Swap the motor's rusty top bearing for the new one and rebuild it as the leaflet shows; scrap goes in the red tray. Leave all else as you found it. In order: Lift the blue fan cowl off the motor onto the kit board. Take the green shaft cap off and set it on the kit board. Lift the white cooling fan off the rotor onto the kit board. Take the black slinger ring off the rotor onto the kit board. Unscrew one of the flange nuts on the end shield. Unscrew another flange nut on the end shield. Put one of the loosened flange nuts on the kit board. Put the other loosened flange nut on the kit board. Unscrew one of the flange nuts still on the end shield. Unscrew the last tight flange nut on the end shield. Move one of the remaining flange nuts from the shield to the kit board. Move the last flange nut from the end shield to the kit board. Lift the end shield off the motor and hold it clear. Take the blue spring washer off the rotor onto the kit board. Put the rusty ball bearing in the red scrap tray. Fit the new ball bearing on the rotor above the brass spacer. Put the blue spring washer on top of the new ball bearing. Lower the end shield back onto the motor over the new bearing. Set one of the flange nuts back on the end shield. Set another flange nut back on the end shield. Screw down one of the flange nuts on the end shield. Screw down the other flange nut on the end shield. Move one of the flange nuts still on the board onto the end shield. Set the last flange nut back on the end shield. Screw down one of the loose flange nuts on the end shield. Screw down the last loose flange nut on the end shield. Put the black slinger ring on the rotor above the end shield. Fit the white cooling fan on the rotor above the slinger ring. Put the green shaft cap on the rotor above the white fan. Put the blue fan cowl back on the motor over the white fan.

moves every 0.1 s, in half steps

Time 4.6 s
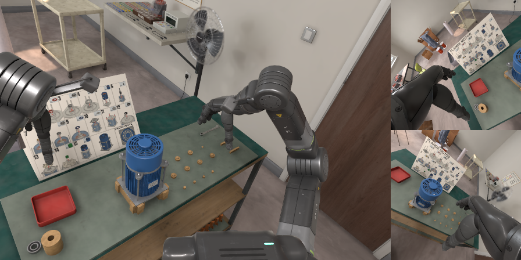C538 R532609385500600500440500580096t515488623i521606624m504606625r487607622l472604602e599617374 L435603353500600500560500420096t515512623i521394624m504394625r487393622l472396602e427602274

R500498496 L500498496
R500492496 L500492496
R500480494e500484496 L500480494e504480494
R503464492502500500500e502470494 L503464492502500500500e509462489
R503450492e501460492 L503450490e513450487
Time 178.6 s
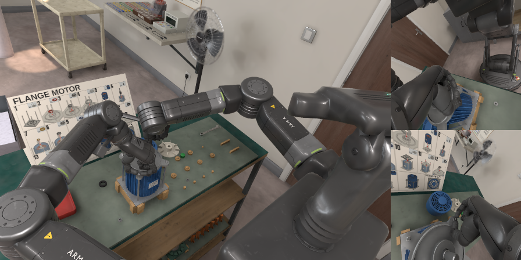C538 R487656416500600498509502600001t517534606i519557608m506543573r490540565l479539559e560594413 L484656381500600499400500501000t518465606i518443608m507457572r490460564l479461558e445612311

R502496498t501505499i501495498m500500497l500500498 Lm500500497r500500497
R502496500500482500500m500500498r500500498l500500498 L500498498502482500500t501490495i502511493m500500497r500500497l500500498
R500496502500438500500e546488524 L498498500502436500500m500500497l501500498
R498496502500400502500t500504498m500500499r499501498 L496498500502398498500m500500497r500500497l501499498
R498496500502386502500 L496498498502386498500m500500497r500500497l500499498e467470409
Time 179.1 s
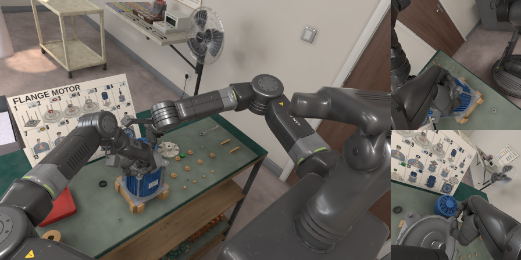C538 R487656416501600498462502592001t518534606i519557609m507543570r490541562l479540556e569593417 L483656381500600500411500454000t518465606i518443608m507456568r490460560l479460555e441611301

R498496500502392502500 L498498498502392498500e478428428
R498496500502406502500 L500498498502404498500m500500497r500499497l500500498e494404451
R500498498500420502500i501495496e551506516 L500498498502418498500e504412472
R500498498500428502500t501503499 L500498498502428498500i502511493m500500497l500499498
R498498498500430502500 L500498498500430500500e514442503
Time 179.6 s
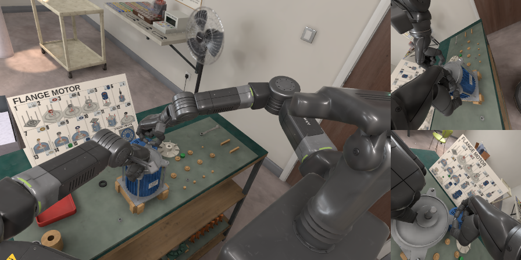C538 R486656417501600499408501540000t518535606i519557609m507543570r490541561l478540556e584594423 L483656381500600502468502405000t518465606i518444608m507456564r491459557l479459552e440592289

R498496498500430502500 L500498496498430500500m500499498r499499499
R498496496500430502500 L500498496500430500500
R500496496500430502500 L500498496500430500500
R498496496502426502500 L502498496500424500500e517486543
R500496496502420502500e480558498 L502498496500418500500
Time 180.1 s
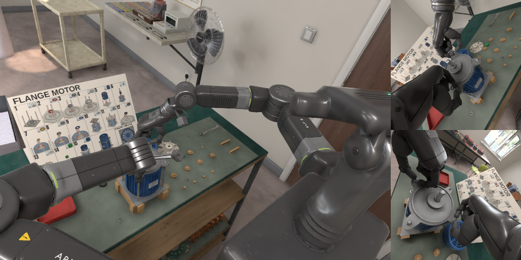C538 R486656416500600500402500478000t518535606i519557609m507543570r490541561l478540556e587602425 L482656381500600501530501405000t517465606i519444608m507455562r490458556l478459551e443585295

R500496496500418502500 L502498498500416500500
R500498496500408500500 L502498498498406500500
R500498494500398500500t500503500i500493496 L502498496498398500500e549494588
R500498494500390500500e397512458 L504498496498392500500
R502498494500390500500 L504498496498390500500
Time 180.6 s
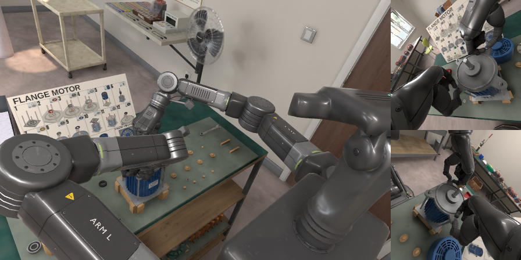C538 R485656416500600499446499416000t518535606i518557609m507543570r490541561l478540556e570612420 L482656380500600501588501453000t517465606i519445608m507455562r490458556l478459551e452582314

R502496494502408500500 L504498498498408500500
R502496494500446500500 L504500498498446500500
L504500498498480500500
hold
Ri502494495m500501499 L502500500
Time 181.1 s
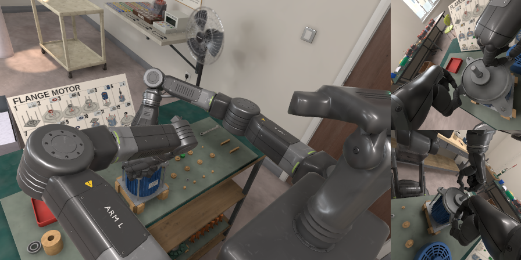C538 R485656415500600498485498401000t518535607i518556610m507543570r490541561l478540556e555611411 L483655380499600500600501494000t517465606i519445608m507455562r490458556l478459551e458584323

Rl500500499 Lt502491495i502508495r500499500
R502498498502506500500t500501499i500498498m500500499 L502500500500506500500t501496498i501504498
R502498500502516500500t500499500i499500500m500499501l500500501 L502500500500516500500t500501500i499500500r500501500
R502498502504550498500i499502500l500500501e561502539 L500500502498548500500i499499500r500501500e480494472
R502498504504588498500t501498501i500503500 L500500502496586500500t500502500i499498500
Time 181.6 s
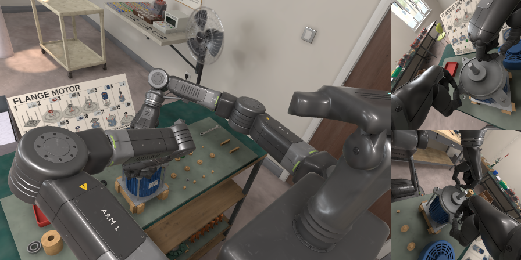C538 R485656416500600500463500407001t517534606i518557610m507543570r490541561l478540556e560611415 L483656380499600500596501471002t517466606i519444608m507455562r490459556l478459551e456583320

R504500504502610500500t500497500 L500498500498608500500t500503501i500497500e448496418
R504498502500612502500t500496500i499504500e607482545 L500498500500610500500t500503500i500497500
R504496500500604502500t500498500 L498498498500602500500t500503500
R504496498500592502500t500501500i499504499m500500501r500500501l501500501e563454515 L498498498500592500500t500501500i499497500m500500502r500500501l500501501e462514423
R502498500500584502500i500502499m500500502r500500502l501500502 L500498500500586498500t500498500m500501506r500501502l500501504
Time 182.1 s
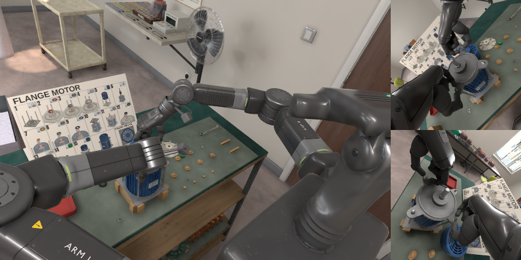C538 R486655416500600500404500471007t517531607i518562609m507543570r490541562l478540557e585606425 L482656381499600500537501407007t517470606i518440608m507456563r490459557l478459552e445584300

R502498500500580500500i500500499m500500502 L502498500500580498500t501498500r500501505l500501503e482500448
R504500500500576500500i500499499m500501503r500500502l500500502 L502500500500576498500i500499500m499500506
R504496498500572500500m500500502r500500502e502480498 L502498500500572500500m499500505l500500502
R504498498500570500500m500500502 L500498500500570498500m500500502r500500502
R502498498500570500500 L502498502500568498500m500500502r500500502e489538493
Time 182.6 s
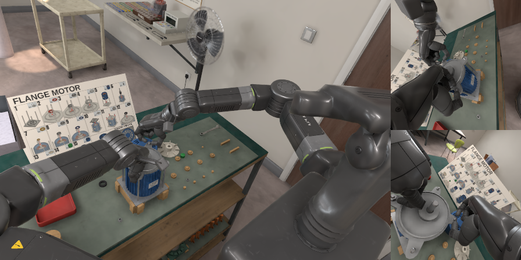C538 R486655417501600500406501535005t517532607i518562608m507543574r490541565l478539559e587598424 L483655381500600500473500404006t518468606i518438608m506457571r490460562l478460556e442585291

R502500498500568500500r500499501 L502498502500568500500r500500502l501500502e482572497
R502498498500568500500 L504498500500568500500m500500502r500500502e483592507
R502496498500574500500e475488492 L502498498500574500500r500500502e490604519
R504498498500590500500e434486475 L504500498500590500500r500500502l500500501e505602542
R504498496500604498500 L504500498500604500500m500500501
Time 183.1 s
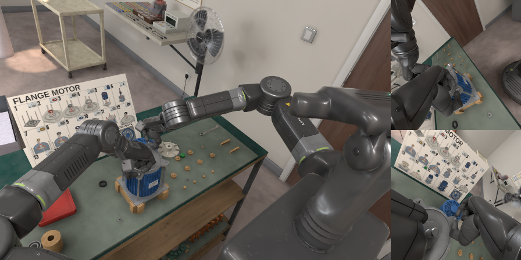C538 R487656416500600499451501587005t517532607i518562608m507543574r490540566l478539559e577595421 L483656381500600500418500443006t518468606i518438608m506457573r490460565l478460558e439607295

R502496496500616498500 L506500498500616500500m500500501r500500501l500501501
R504498494500608498500e409506455 L506498498500610502500m500500501
R504500494500568498500 L506498498500570502500
R504498496500528498500 L504496500500528502500l501500501
hold
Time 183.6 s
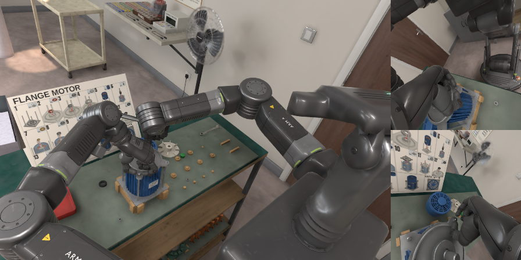C538 R487656416500600499510501599005t517532607i518562608m507543574r490540566l478539559e560595413 L484656381500600500400500501006t518468606i518438608m506457574r490460566l479461559e445613310

hold
Ri500499500
Rt500505500i501495500 L502498500t500495500i501505500
hold
Ri501495500 Li500505500
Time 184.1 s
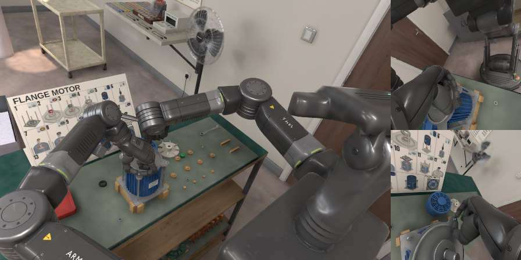C538 R487655416500600499510501599000t517535607i519558608m507543574r490540566l478539559e560595413 L484656381499600500400499501000t518465606i519442608m506457574r490460566l479461560e446612311

Rt500497500i500495500 Lt500503500i500505500
Rt500497499i500499499 Lt500501499i500502499
Rt501502497i501496497m500501499r500500499 Lt501498498i501503497m500500498r500500498l500500498
R502500500500468500500m500500498r500500498l501500498 L500500498500468500500t501496498i501504497m500500497r500500497
R500500500500422500500i501496498m500500497r500500497e562492533 L498498498500422500500t500497499l500500497e469492433
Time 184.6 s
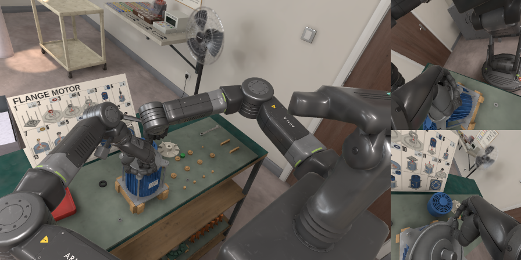C538 R487656416501600499495501600000t518535605i519556607m507543572r490540564l478539558e561595414 L484656382499600500401499486000t518465605i519444607m506457572r490460564l479461558e445612309

R500498502500392502500m500500497r500500497l501500497 L496498498500392500500t500497499i500503499m500500498r500499498
R500498500500388502500t500504499m500500497e589502539 L498498498502388500500t500496499i500504499m500500498r500499498l500499498e471462415
R500498500500394502500t500505499i500494498m500500497r500501498l500501498e554502522 L498498498502394500500t501496498i501505498m500500497r500499498e483420434
R498498500500408502500t500505498i501493497r500501498l500501498 L500498498502408498500t501494498i501506498r500499498l500499498e496402454
R500500500500418502500t500506498m500501498r500501498 L500500496502420498500t501493497i501507497m500499498r500499498
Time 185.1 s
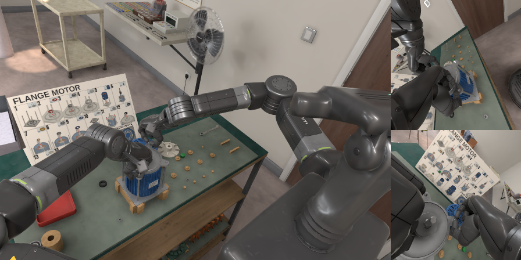C538 R486655416501600500419501559000t518535606i519556608m507543568r490541561l478540555e581594422 L483655381499600500449500414000t517465606i519444608m507457568r490459561l479459555e439598292

R500500500500426502500t501508497i502492496m500501498r500501498l500500498e539514513 L500500496500426500500t501492497m500499498e509438489
R500500498500428502500t501508496i501491495m500501498r500501498 L500500496500426500500e515444507
R500500498500428502500t501509496m500500498r500501498 L502500496500428500500t502491496i502508496m500500498r499500498l500500498
R500500498500428500500i501490494m500500498r500501498l500501499 L502500496500428500500
R500500498500428500500t501510495 L502502496500426502500t502490495i502510495m500500498r500499498l500499498
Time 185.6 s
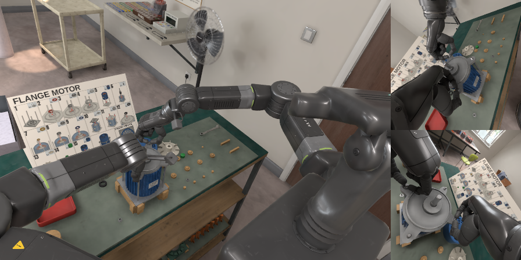C538 R486655416500600500400500504000t518535606i519555608m507544565r490542558l478541553e587599425 L482655381500600500504500400000t517465606i520444608m507456566r490458558l478459553e442587292

R500500498500422500500t501511495i502489494m500500498r500501498l501501499e484562501 L502502496500422502500e518486548
R500500498498418500500 L504502496500418502500t503489494i501511493m500499498r500499498
R500502498498412500500 L504502496500414500500
R500502494500404500500 L504502496500404500500e544486584
R502502494500396500500i499489493m500501499l500500499 L504502496500394500500
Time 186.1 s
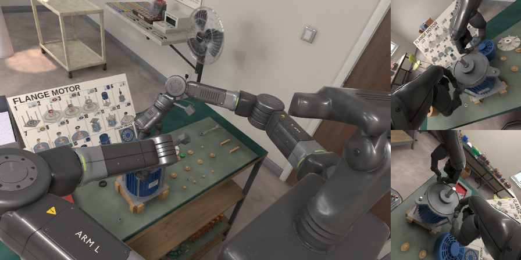C538 R485655416500600500430500429000t517535606i522555608m507544563r490543557l479542552e578611423 L482655380500600501577500437001t517465606i520444608m507455563r490457557l478458552e448583307

R502502494500392498500 L506500498498392502500
R502502494500392498500 L506500498498394502500e556508585
R504502494498424498500 L506500500498426502500
R504502496498466498500 L504500500498466502500
Rt502511494r500500499
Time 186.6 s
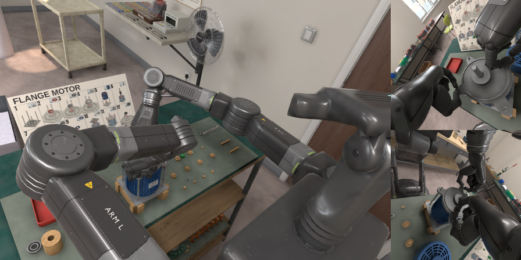C538 R485655415500600499485499401000t517535606i523554608m507545563r490543556l478542551e555611412 L483655379499600500600501494001t517465606i520444608m507455563r490457557l478458552e458583322

hold
hold
R502498500500500500500 L502498500500500500500
Rt503511494
hold
hold
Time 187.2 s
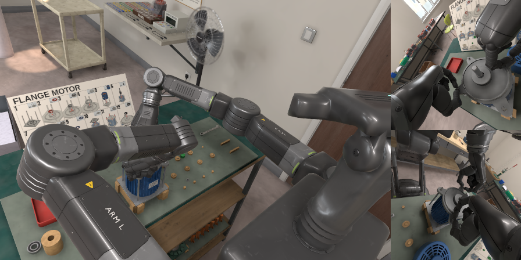C538 R485655415499600499485499401000t517535606i523555608m507545563r490543556l478542551e555611411 L483655379499600500600501494001t517465606i520444608m507455563r490457557l478458552e458583322

R502498498500500500500 L502498498500500500500
hold
Rt504511494i498489493
L502498500t503488494i500510494m500500499l500500499
Rt503509495 Lt503490495i500509495
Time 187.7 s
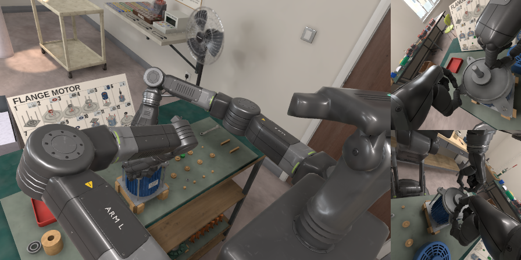C538 R485655415499600499485499401000t517535606i521555608m507545563r490543556l478542551e555611412 L483655379499600501600501494001t518465606i520444608m507455563r490457556l478458552e458583322

R502502500502508500500t501504498i500496498 L502500502500508500500t501496498i500503498m500501500
R504504500502520498500t499500500i501500500 L502500504498520500500t499501500i501500500m500500501l500500501
R504504502502554498500t500499500i501501500 L500502504498554500500t499502500i501499500
R504504504500588498500t500498500i501503500e600512554 L500502504498588500500t500503500i501498500e457494438
R504502502500608500500t500497500i501503500 L500500502500606500500t500503500i501497500
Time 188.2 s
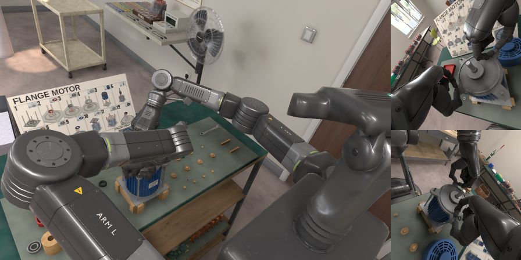C538 R485656416501600501453501412002t517534606i522556608m507545563r490543556l478542551e567613418 L483656380500600500592500460003t518467606i520444608m507455564r490457556l478458552e454583316

R504498500500610502500t500496500i500506500m500499503r500499502l500499501e605486540 L500498500500610500500t500504500i501496500e447506410
R502498500500602502500t500498500i500506500 L500498498500602500500i500497500r500500501
R502498500498594502500t500501500e561460517 L498496498500594500500t500499501i499497500m500501505r500500503l500500502
R502498498498586502500t500501500i498501500m500499504r500500502l501498502 L500498500500586498500r500500503e473512436
R504496498500580502500m500500506r500497504l501499505 L500498502502582498500t500498500i499497500e484500449
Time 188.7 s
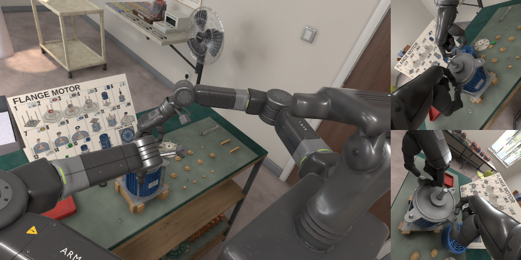C538 R486656417501600500402501481006t517532606i522563608m507544566r490542558l478540552e586605425 L483656381499600499528499404006t518469607i520440607m507456567r490457559l477458553e443585297

R504496498500576502500i497499500m500500506r500499506 L502498502502576498500r500501502l501500501
R504498498500572502500m499500505l500500503e494456494 L502498500500570500500m500500501
R502498498500570500500i498499500r500501503l500500502 L502498500500568500500i499500501
R502496498500570500500m500500502r500500502l500500502 L502498500500570500500r500501501l500501501
R502498498500570500500m500500501r500500502 L502498500500570498500e484566501
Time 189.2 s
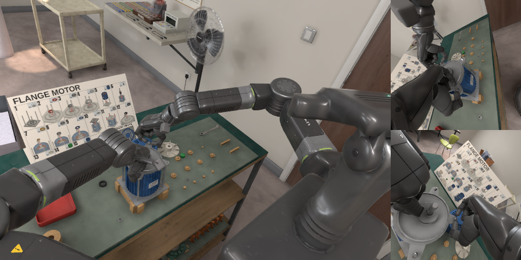C538 R487656417500600500410500543006t517532606i519562608m506544573r490541564l479539558e585596424 L483655381499600499466499406007t518468606i519438608m507456569r490458561l478459554e441588291

R502498498500570500500i499500500l500500502 L504498500500570498500e483594509
R502498498500580500500 L502500498500580500500m500500502r500500502l500500501e492608523
R504498496500596498500 L502500498500596502500i500501499m500501503l500500502e506602547
R504498496500608498500 L504500498500610500500m500501504r500501503
R504500494500616498500e405500454 L506500498500616500500r500501503
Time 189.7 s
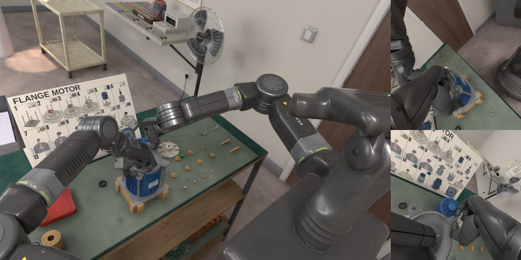C538 R487656416500600500465500594006t517532606i518562608m506543574r490541566l478539560e570593418 L483656381499600499410499457006t518468606i518438608m507457572r490459563l478459557e441612300

R504496494500600500500 L508494501500600500500r500500502l501500501
R504498494500556498500 L506496498500556500500r500500502
R504498496500518498500 L504498498m500499501r500500501
L502498498500502502500l500501501
R502498498
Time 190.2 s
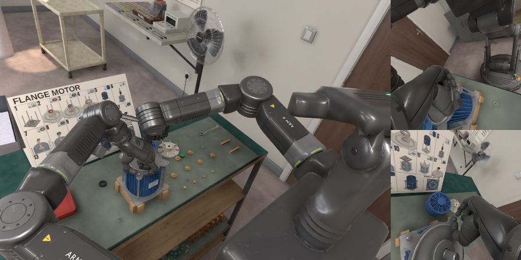C538 R487655416500600500510500599006t517532606i518562608m506543574r490541566l478539560e560593412 L484655381500600500400500501006t518468606i518438608m507456574r490460566l478460558e445613310

Rt500502500i500498500 Lt500498500i500502500l500501502
Rt501505500i501495500 Lt500495500i500505500
hold
Ri500495500 Li500505500
Rt500498500i500495500 Lt500503500i500502500
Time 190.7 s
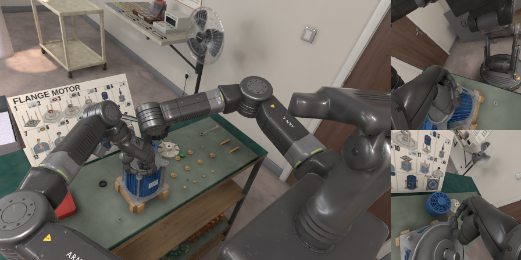C538 R487656416500600500510500600001t517535607i519558608m506543574r490541566l478539560e559593412 L484655381500600500400500501000t518465607i518443608m507456574r490460566l478461560e445613311

Rt500501498i500496498 Lt500499498i500503498m500500499r500500499l501500499
Rt501505496i502493495m500500497r500500497l501500497 Li501503498m500500497r500500498l501500498
Rt501511494i502491493 Lt501496498i501504498r500500497l501500497
R502498496500494500500m500500497 L502498498500494500500m500500497r500500497
R500498500500456500500t501511496i502489494m500500497r500500497l501500498 L500498498500456500500m500500497r500500497l500500498
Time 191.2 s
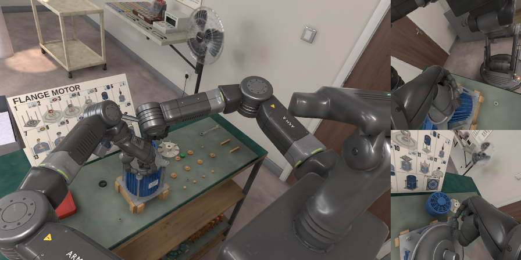C538 R487656416500600500509500600000t517535605i518557608m506544571r490541563l479539557e560593413 L484655382500600500400500499000t518465605i519444607m507456571r490460563l479461557e445613310

R500498502500410502500m500500497l500500498e571492538 L498500498500412502500t500496499i500505498m500500497r500500497l500500498e467492429
R500498500500392502500m500500497r500500497l500500498 L498500498500392500500t500495499m500500497r500500497l500500498
R500498500500394500500i501489493m500500497r500500497l500500498 L498500498502394500500t501494498i501506497m500500497l500499498e474464424
R498500500500402500500 L498500498502402500500t501493497m500500497r500499498l500499498
R498500498500408502500i502488492m500500497r499501497l500501498e563508521 L500500496502410500500t502492497i502507497
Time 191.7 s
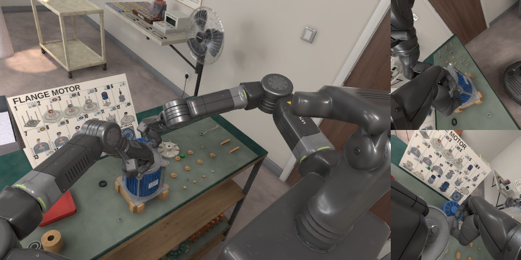C538 R487655417501600500431500573000t517536606i518557609m506544566r491540559l479539554e579593422 L483655382499600499434499425000t517465606i519444608m507456566r490460560l478460554e439606293

R500500498498414502500 L500500496502414498500t501492496i501508496l500499499e496462472
R500500498498418500500 L502500496502416498500t501491496r500499499e501456488
R498500498498420500500m500501498r500501499l500501499 L502500496500420500500t502490496i501509495m500500499l500499499
R500500496500422502500 L502500496500422500500
R500500496500422502500 L502500496500420500500t502489495i502510494m500499499r499499499e511480533
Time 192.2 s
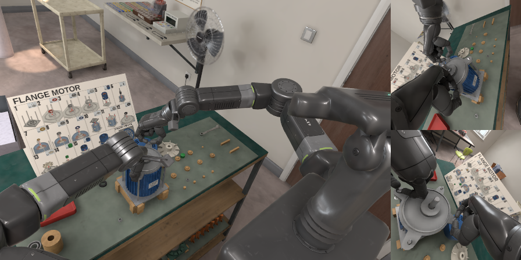C538 R486655417500600500400500509000t517536606i518557609m506544563r490542557l478541552e587597425 L482655381500600500500500400000t517465606i519444608m507456565r490459558l478458553e439598291

R498500496500420500500t502509495r500501499l500501499e486562503 L502500496500418502500
R500500496498418500500 L504500496500418502500
R500500496498414500500 L504500498500414502500t502489494m500500499r500499498l500500499
R500500494500404500500 L504502498500404500500
R502500494500394500500 L504502498500396502500e545496594
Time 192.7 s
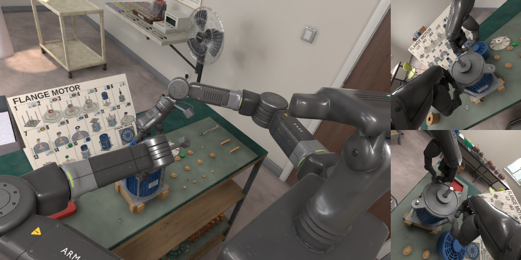C538 R485655416500600500421500438000t518535606i518557609m506545563r490543556l478542551e579610423 L482655380500600500569500427000t517465606i519444608m507455564r490457556l478458552e444595306

R502500494500392500500 L506502498498392502500e555486595
R502500494500392500500 L506502498498392502500e569450588
R504498494500418500500 L506500498500418502500e561446563
R504498494500458498500 L504500500500458502500
hold
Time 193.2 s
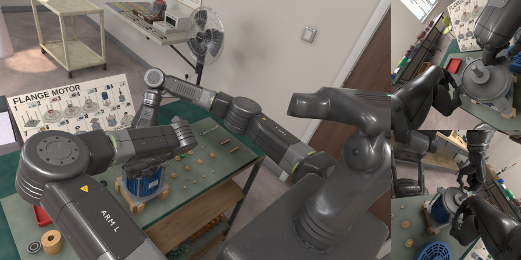C538 R485655415499600499485499401001t518535606i518556609m506545563r490543556l478542551e556610412 L483655379499600501600501493000t517465606i519444608m507455563r490457556l478458551e457587322

hold
hold
R504498500500508500500t501507497i502492494 L502500502498508500500t502492497i502508496
R504498500500522500500t500502499i500498498 L502500502498522500500t501498499i501502499
R504500502502558498500t500499500i500501500 L502500504500556500500t500501500i500499500e477494466
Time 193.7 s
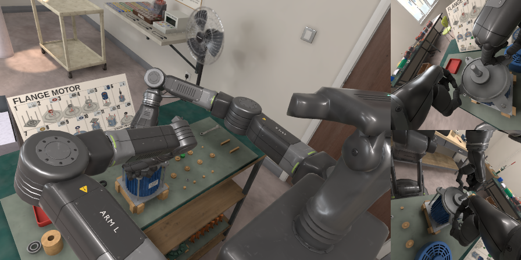C538 R485655415500600499479499402001t517535606i519556608m506545563r490543556l478542551e558611413 L483655380500600500599500487000t517465606i519444608m507455563r490457556l478458551e456587321

R504500504502594498500t500498500i499502500 L500500504500592500500t500502500i499498500
R504498502502610500500t501497501i500503501e616496553 L500500502498608500500t500503501i499497500e450498418
R504498502500610502500t500497500i499503501e607476541 L500500500500610500500t500503501i499497500
R502498502500602502500t500498500i499503501 L500498500500600500500t500503500
R502496502500594502500t500501500i500503500e561452515 L498496500500592500500t500501500i499497500m500501503r500501502l500501502
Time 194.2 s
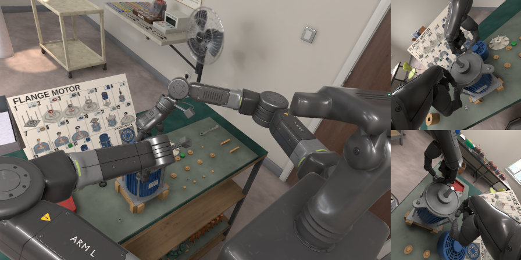C538 R486656416501600500412501452006t517531606i518559609m506545563r490543556l478542551e582607424 L483655381500600499555500416006t517469606i518441608m507455563r490457556l478458551e445587303

R502498498500586502500t500501500i500503500m500499502r500499502l500499501 L498498500500584500500t501499500m500500506r500501504l501502503e477506438
R504496498500580502500i500502499m500499506r500499504l501498503 L500496500502580500500i500498500m500500506r500501503l500501502
R504496498500576502500m500499508l501498506 L502496502502576498500i500498500m500500505l500500502e489502463
R504498500500574500500i500500499m500499507r500499506l500500504e496476496 L502498502500574498500i500499500m499501504r500500502l500500502
R502498498500572500500m500500505l500499502 L500498502500572500500
